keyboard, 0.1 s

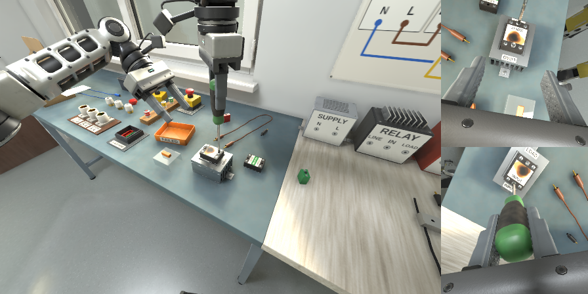R -6 154 324, 0 100 0, -30 0 96, 29. L -117 213 381, 60 74 -29, -44 0 -90, 64. Base. Head 6 42. Camera 397, 0 67 74, 100 0 0

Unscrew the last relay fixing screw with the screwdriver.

R> q13 x10
